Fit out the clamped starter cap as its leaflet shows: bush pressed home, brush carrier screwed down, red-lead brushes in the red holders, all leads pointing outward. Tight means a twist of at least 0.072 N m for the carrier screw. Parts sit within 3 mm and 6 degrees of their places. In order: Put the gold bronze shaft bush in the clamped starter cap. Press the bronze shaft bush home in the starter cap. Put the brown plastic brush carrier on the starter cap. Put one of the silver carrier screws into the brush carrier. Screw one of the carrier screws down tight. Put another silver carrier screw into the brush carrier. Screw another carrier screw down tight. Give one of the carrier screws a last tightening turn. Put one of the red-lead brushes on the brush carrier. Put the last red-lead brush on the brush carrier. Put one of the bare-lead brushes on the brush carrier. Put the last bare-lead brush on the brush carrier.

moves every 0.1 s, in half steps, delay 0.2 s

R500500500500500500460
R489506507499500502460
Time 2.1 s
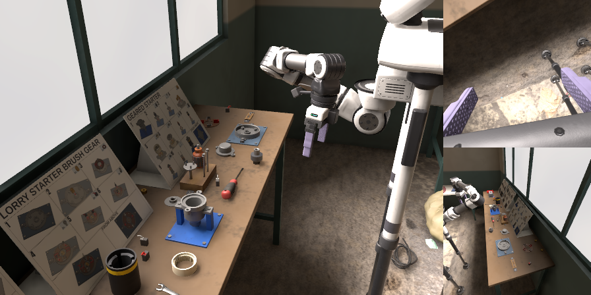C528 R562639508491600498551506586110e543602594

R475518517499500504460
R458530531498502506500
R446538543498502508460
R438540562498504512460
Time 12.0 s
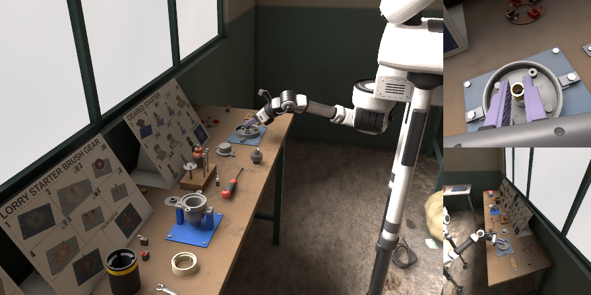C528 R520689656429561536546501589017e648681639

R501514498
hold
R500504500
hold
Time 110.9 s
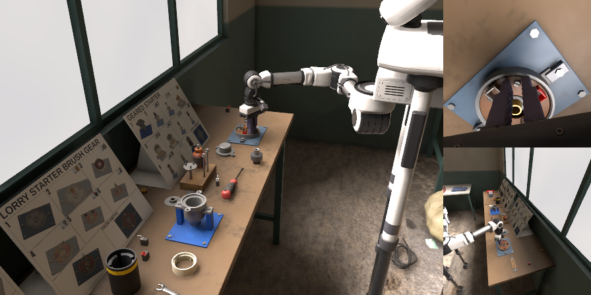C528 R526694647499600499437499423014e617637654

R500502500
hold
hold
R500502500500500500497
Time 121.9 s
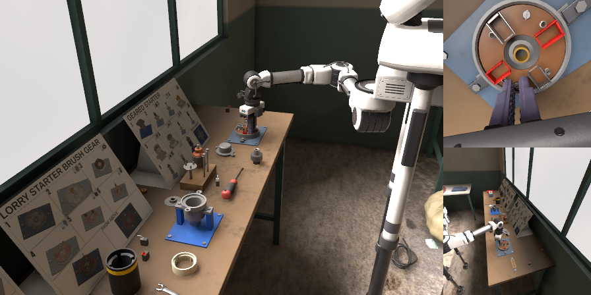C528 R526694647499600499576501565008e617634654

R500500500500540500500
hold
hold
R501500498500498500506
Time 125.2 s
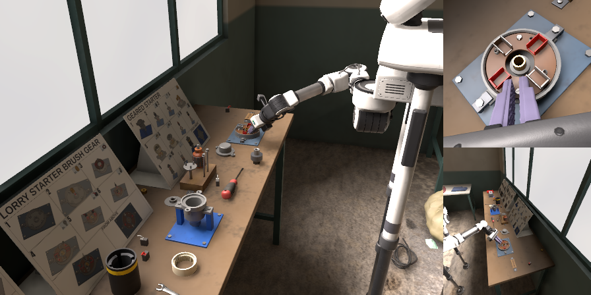C528 R525693648458573553579500562008e632636653

R502506501498552499500
R502506501498552499500e423492498
R502506501497552501500e427468493
R502504501499552502500e427450486
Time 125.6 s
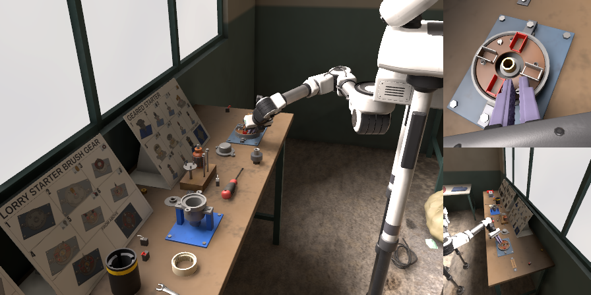C528 R526693648483574566597500524008e616638654

R501504498499538502500e446466486
hold
R498504499497504501500
hold
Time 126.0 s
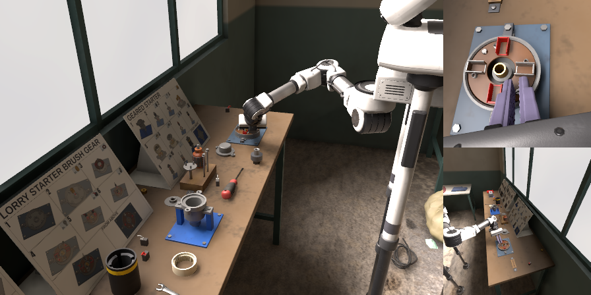C528 R527693649503573568600500495008e603630652

R500500500500500500500
hold
hold
hold
hold
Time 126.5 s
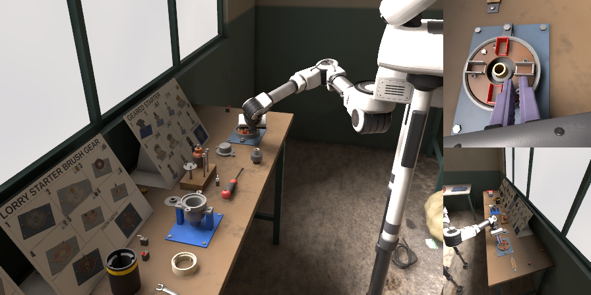C528 R527693649503573568600501495008e602630651

R498500499500500500510
hold
hold
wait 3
R500498500
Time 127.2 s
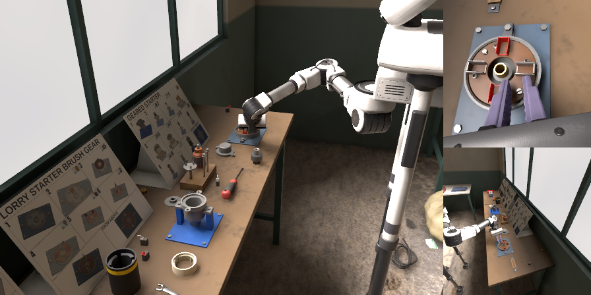C528 R526693649503573568600501495016e602630651

R500488500e503484499
R501480498497502501500e501470496
R498472499e500460494
R498480499500500500500e498468493
hold
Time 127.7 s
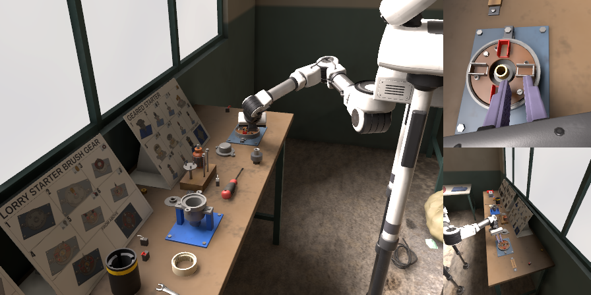C528 R527691648504574567600501494018e602627651

hold
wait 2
R500500500
R495500509500488500496
R485498527500464500500
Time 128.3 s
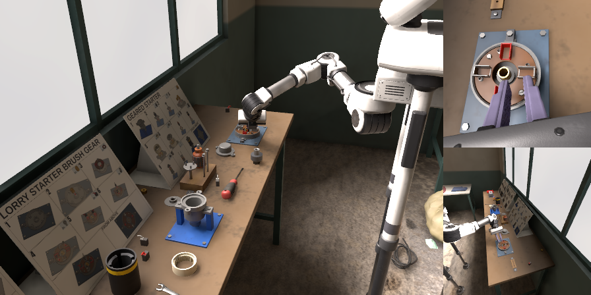C528 R526689648504574567600501494018e602623650

R479498539500446500500
R477498543500440500500
R476498541500440500500
R477498539500440500500
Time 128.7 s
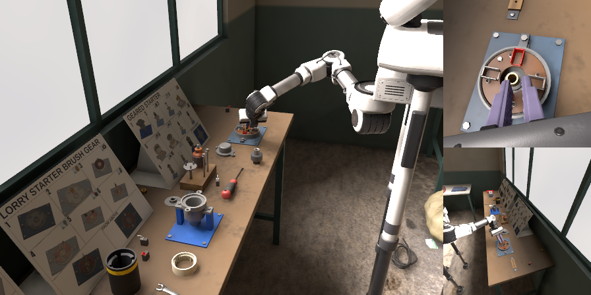C528 R524689653489574566599500516014e609621651

R477498539500440500500
R477498537500440500500
R481506532500448500500
R487520521500464500500e530508499
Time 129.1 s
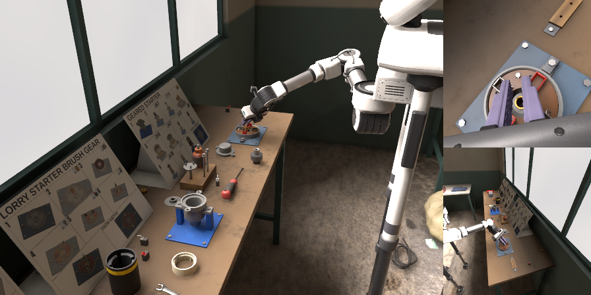C528 R519688661463574556583500555014e625620651

R494530513500480500500
R499528504
R500520500
hold
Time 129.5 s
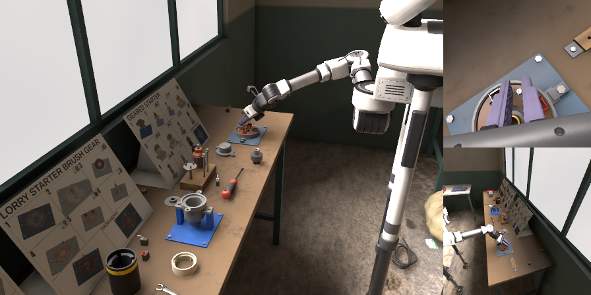C528 R516692666449574544565500576014e632622651

hold
hold
R499508502498500499486
hold
hold
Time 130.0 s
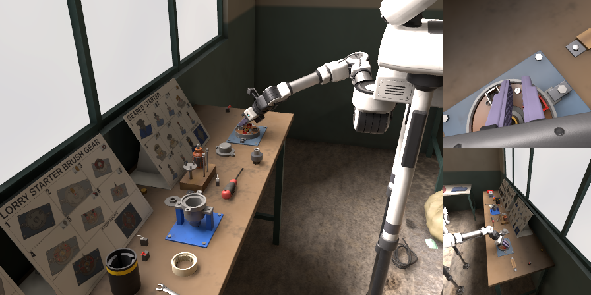C528 R516693666449574544564499576014e632624651

hold
hold
hold
R499506502498512499500
R499506504496532499500
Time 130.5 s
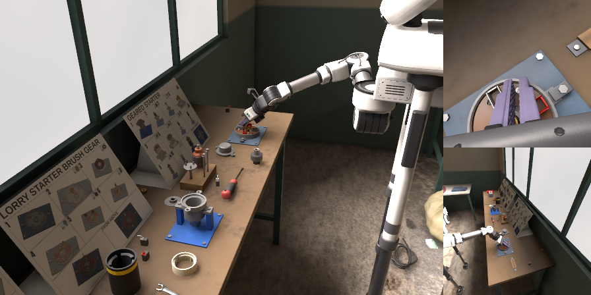C528 R516693666448574543564500577008e632624651

R499506504497546497500
R501506504499552497500e437502505
R501506504500554500500
R501506503500554500500
